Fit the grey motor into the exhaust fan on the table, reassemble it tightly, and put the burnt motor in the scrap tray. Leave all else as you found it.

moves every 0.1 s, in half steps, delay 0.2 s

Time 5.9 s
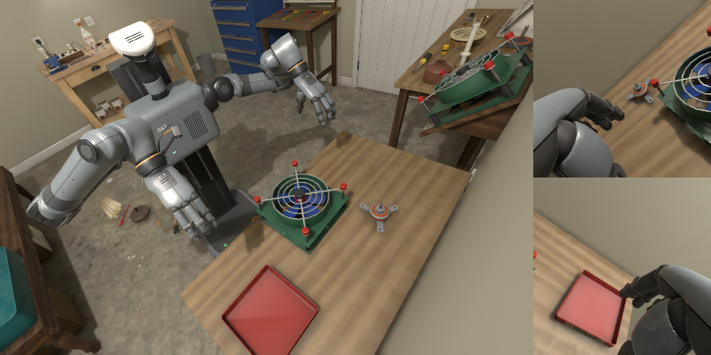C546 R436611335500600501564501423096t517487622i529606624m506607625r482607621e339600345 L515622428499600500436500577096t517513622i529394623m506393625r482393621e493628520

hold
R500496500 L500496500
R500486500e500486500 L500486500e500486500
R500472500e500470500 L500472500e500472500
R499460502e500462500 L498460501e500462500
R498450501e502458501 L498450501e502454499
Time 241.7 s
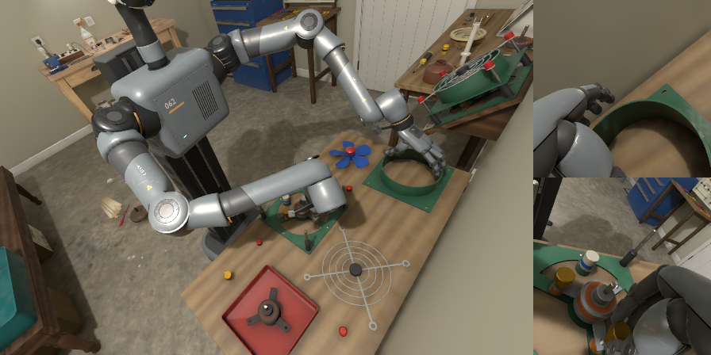C546 R506665364500600499488501599016t517532623i525565624m506564624r486543556e426604329 L590665397500600500428500570096t517536607i532370607m506370608r480372606e522569472

R501510504
R501516504
R499518502
R500518500
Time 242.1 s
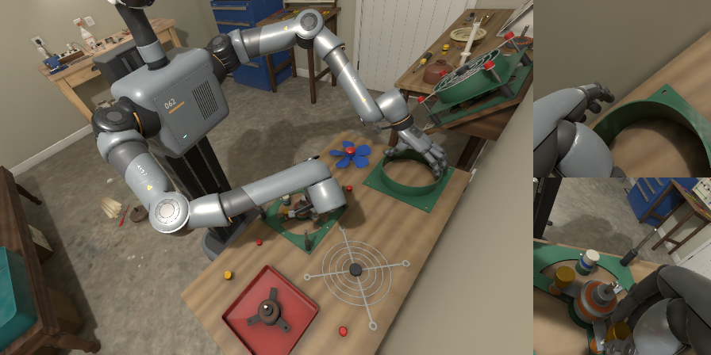C546 R506666364500600499488501599016t517532623i525565624m506564624r486543556e426604330 L590665397500600500428500570096t517537607i532370607m506369607r480370604e522569472

R500514500
R500508500
hold
R499502502
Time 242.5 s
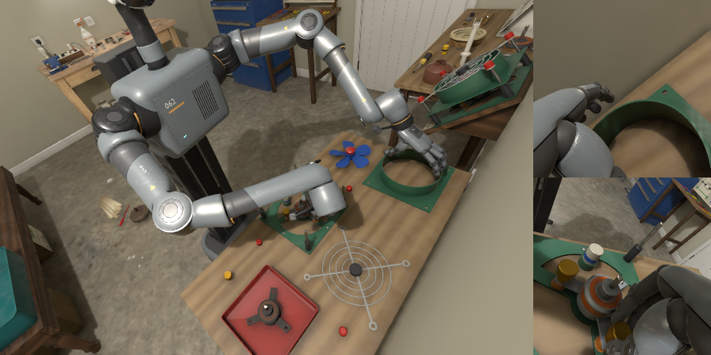C546 R506670364500600499488501599016t517532623i525565624m506564624r486543556e427606331 L590665397500600500428500570096t517537606i532370607m506369607r480369604e522569472

hold
hold
R498500501502514501500
R495500503502536501500
R495500503502564501500e442510464
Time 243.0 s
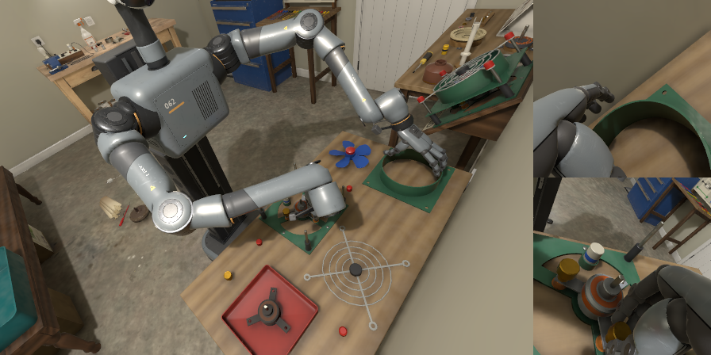C546 R506670364500600499490501599016t517532623i525565624m506564624r486543556e426606331 L590665397500600500428500570096t517537606i532370607m506369607r480369604e522569472

R495500503500590500500
R495500503500600500500 L498498499
R497500503501600498500
R496502505502598499500
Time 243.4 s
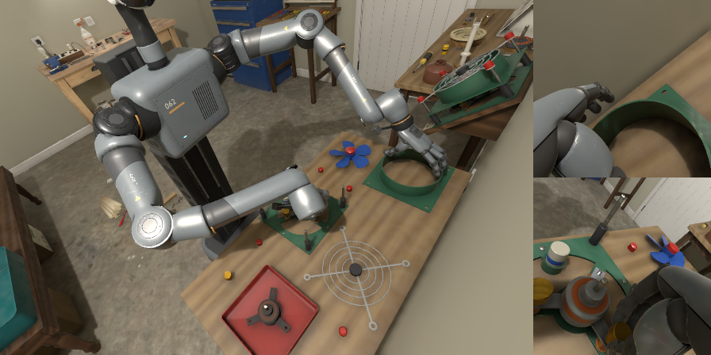C546 R505670365499600499543501590016t516532623i525564624m506564624r486543556e415608324 L590665397500600500428500570096t517537606i532370607m506369607r480369604e522569472

R498500506502598499500e446552515
R500500506501598498500
R500502506501602498500
R502502507501606498500
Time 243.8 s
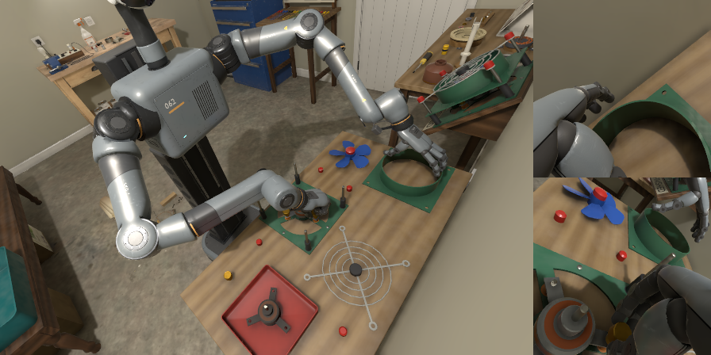C546 R505670365499600500593501537016t515532623i525564624m506564624r486543556e401615323 L590665397500600500428500570096t517537606i532370607m506369607r480369604e522569472

R503500505499608498500
R503500503499602498500t506527490
R503500503499580498500
R503500503498556499500t504518494i499490497m500490496
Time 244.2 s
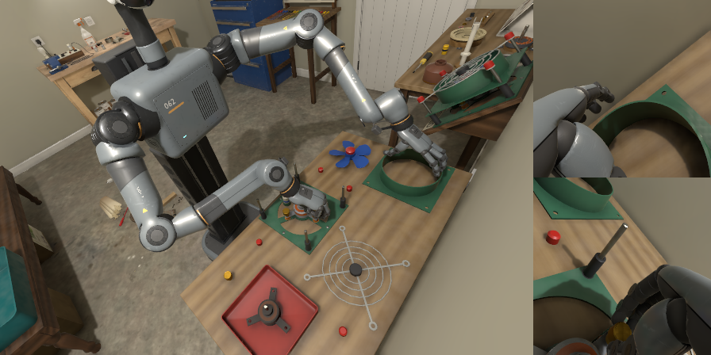C546 R506670365500600501591500460016t515532623i525564624m506564624r486543556e400631337 L590665397500600500428500570096t517537606i532370607m506369607r480369604e522569472

R501498502500528500500t500504499i500498499m500498499
R501496502500508500500t500499500i500501500m500501500
R501494502t500499500i500501500m500501500
R502494501t500498500i500502500m500501500
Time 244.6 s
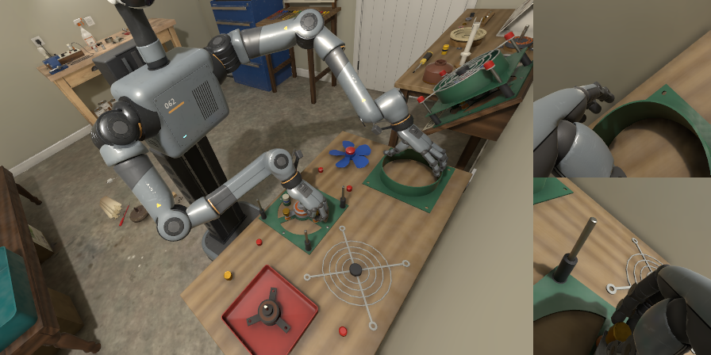C546 R506670366500600501573500431018t515531623i525565624m506565624r486543556e405636347 L590665397500600500428500570096t517537606i532370607m506369607r480369604e522569472

R501492496t500498500i500502500m500502500
R500492492t501492499i501507500m500506499r500499503
Rt501489500i501508501m500508500r500499505
Rt501491500i500505500m500505500r500499505
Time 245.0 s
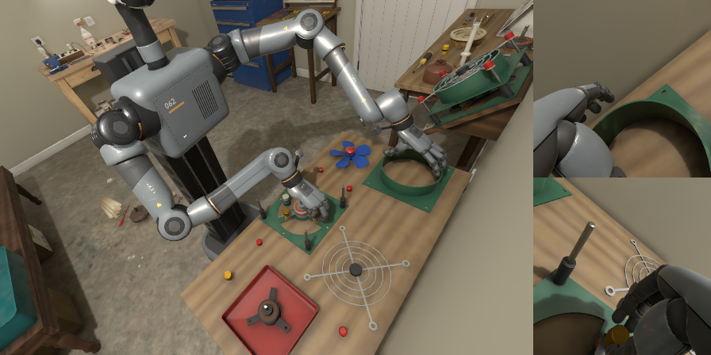C546 R506669365500600500572500431024t515528623i525568624m506568625r486543556e405636347 L590665397500600500428500570096t517537606i532370607m506369607r480369604e522569472

Rt501497500r500499505
Rr500499505
R504500499t500501500r500499504
R520504497r500499503e517492499
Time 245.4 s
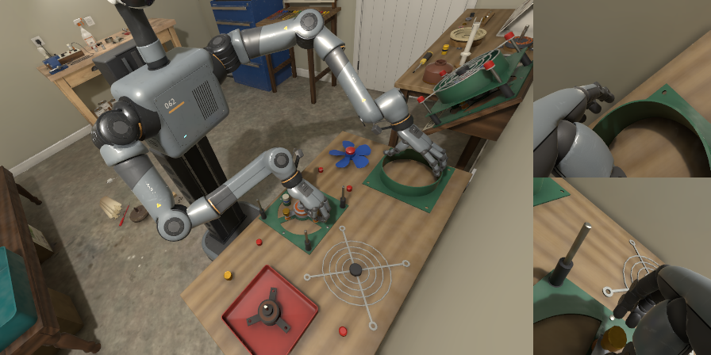C546 R506669365500600500572500431038t517519623i526574624m506574624r487541563e405636347 L590665397500600500428500570096t517537606i532370607m506369607r480369604e522569472

R533506495e527488500
R536504492r500500501
R532500484t501503500
R521498473t500506500
